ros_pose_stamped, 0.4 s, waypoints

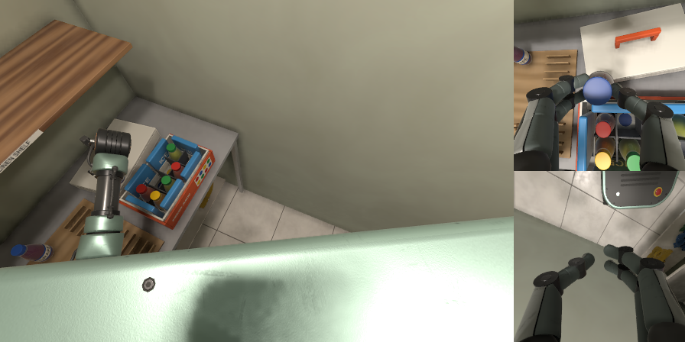R 184 -237 836, 15 0 -99, -1 100 0, 12, tips 0 -15 146, 12 14 147, -12 14 147. L 497 456 1020, 20 57 -79, 84 -52 -16, 25, tips 0 21 144, 12 -20 146, -12 -22 146. Base. Camera 114 -5 1668, 44 -4 -90, -10 -100 0
right_pose: {position: {x: 0.1838, y: -0.2371, z: 0.8364}, orientation: {x: -0.003, y: 0.997, z: 0.001, w: 0.074}}
right_gripper: {position: 0.0116}
right_thumb: {thumb_x: 0.0000, thumb_y: -0.0151, thumb_z: 0.1456}
right_index: {index_x: 0.0115, index_y: 0.0137, index_z: 0.1467}
right_middle: {middle_x: -0.0115, middle_y: 0.0137, middle_z: 0.1467}
left_pose: {position: {x: 0.4973, y: 0.4559, z: 1.0195}, orientation: {x: -0.839, y: -0.439, z: -0.235, w: 0.217}}
left_gripper: {position: 0.0251}
left_thumb: {thumb_x: 0.0000, thumb_y: 0.0213, thumb_z: 0.1441}
left_index: {index_x: 0.0115, index_y: -0.0201, index_z: 0.1457}
left_middle: {middle_x: -0.0115, middle_y: -0.0216, middle_z: 0.1460}
base: {forward: 0.0000, left: 0.0000, turn_left: 0.000}

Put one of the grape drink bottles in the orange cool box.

right_pose: {position: {x: 0.1837, y: -0.2371, z: 0.8364}, orientation: {x: -0.003, y: 0.997, z: 0.002, w: 0.074}}
right_gripper: {position: 0.0117}
right_thumb: {thumb_x: 0.0000, thumb_y: -0.0147, thumb_z: 0.1458}
right_index: {index_x: 0.0115, index_y: 0.0141, index_z: 0.1470}
right_middle: {middle_x: -0.0115, middle_y: 0.0141, middle_z: 0.1470}
left_pose: {position: {x: 0.5100, y: 0.3952, z: 1.0436}, orientation: {x: -0.845, y: -0.478, z: -0.189, w: 0.149}}
left_gripper: {position: 0.0101}
left_thumb: {thumb_x: 0.0000, thumb_y: -0.0100, thumb_z: 0.1284}
left_index: {index_x: 0.0115, index_y: 0.0048, index_z: 0.1348}
left_middle: {middle_x: -0.0115, middle_y: 0.0045, middle_z: 0.1359}
base: {forward: 0.0000, left: -0.0002, turn_left: -0.001}
